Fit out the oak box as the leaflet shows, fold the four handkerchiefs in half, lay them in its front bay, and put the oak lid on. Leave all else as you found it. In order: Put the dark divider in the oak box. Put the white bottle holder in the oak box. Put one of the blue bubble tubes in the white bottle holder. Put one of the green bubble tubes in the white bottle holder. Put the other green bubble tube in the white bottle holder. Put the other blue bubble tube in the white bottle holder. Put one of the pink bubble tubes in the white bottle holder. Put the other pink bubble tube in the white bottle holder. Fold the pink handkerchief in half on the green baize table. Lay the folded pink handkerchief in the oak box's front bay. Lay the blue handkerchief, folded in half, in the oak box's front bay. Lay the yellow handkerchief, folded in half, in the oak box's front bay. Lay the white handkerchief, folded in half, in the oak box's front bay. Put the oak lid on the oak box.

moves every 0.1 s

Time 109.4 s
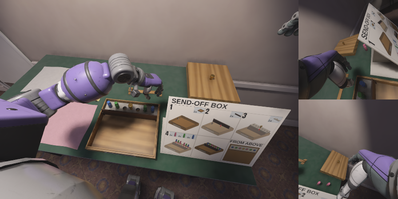C555 R581538315500600501531499595096t515488623i521606624m504606625r487607622e618531247 L503610332503600502415503448029t515476624i524431626m506431625r490460566e412577294 E518555

L480500501500495500500 B500497478
L480500501500495500500 B500497477
L479500500500495500500 B501496476
L478500500500495500500 B501496475
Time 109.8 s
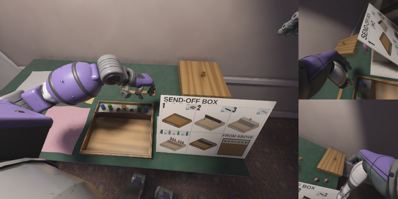C555 R581538315500600501531499595096t515488623i521606624m504606625r487607622e618531247 L494610332503600502419503442029t515476624i524431626m506431625r490460566e404574290 E518555

L478500500500496500500 B501496476
L478500499500496501500 B501497476
L477500499500495500500 B501497475
L477500499500495500500 B501496474
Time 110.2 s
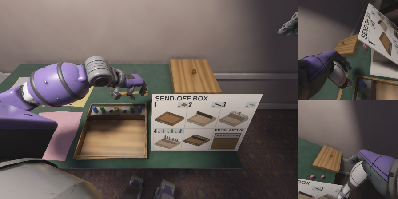C555 R581538315500600501531499595096t515488623i521606624m504606625r487607622e618531247 L485610332503600502423504436029t515476624i524431626m506431625r490460566e397568285 E518555

L477500498500495500500 B501496474
L477500497500495500500 B501496474
L477500497500494500500 B501496474
L477500497500495500500 B500496475
